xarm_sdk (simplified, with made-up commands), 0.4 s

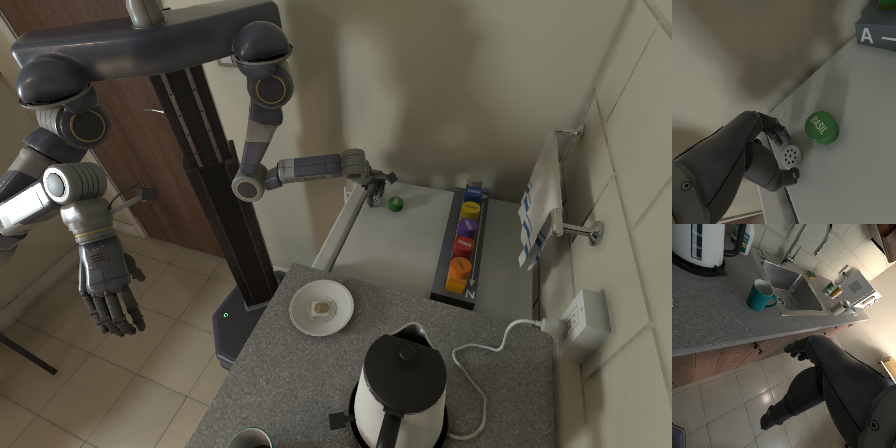R 425 -159 241, 0 0 -100, 100 0 0, 96, tips 15 -12 123, 21 106 124, 4 106 125, -13 107 122, -28 104 102. L 105 467 23, 0 0 -100, 69 -72 0, 43, tips 15 -17 125, 24 -75 126, 6 -75 125, -10 -40 66, -22 -39 59. Base. Camera 910 113 791, -68 18 -71, 32 94 -7
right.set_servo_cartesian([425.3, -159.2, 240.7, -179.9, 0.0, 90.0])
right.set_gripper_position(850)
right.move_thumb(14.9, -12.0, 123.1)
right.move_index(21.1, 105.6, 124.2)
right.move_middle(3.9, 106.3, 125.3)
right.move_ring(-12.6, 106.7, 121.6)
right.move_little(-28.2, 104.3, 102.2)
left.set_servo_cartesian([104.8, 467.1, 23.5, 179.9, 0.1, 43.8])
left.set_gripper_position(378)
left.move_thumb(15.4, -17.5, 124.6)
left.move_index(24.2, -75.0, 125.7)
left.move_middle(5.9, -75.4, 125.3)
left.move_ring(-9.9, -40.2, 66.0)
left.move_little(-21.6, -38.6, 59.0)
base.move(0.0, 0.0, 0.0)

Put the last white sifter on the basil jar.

right.set_servo_cartesian([425.2, -159.8, 240.6, -179.9, 0.0, 90.0])
left.set_servo_cartesian([105.2, 466.8, 11.2, 180.0, 0.0, 43.8])
left.set_gripper_position(177)
left.move_thumb(15.4, -23.5, 124.6)
left.move_index(23.7, -64.9, 125.7)
left.move_middle(5.9, -67.2, 125.2)
left.move_ring(-9.9, -40.2, 66.1)
left.move_little(-21.4, -38.6, 59.1)
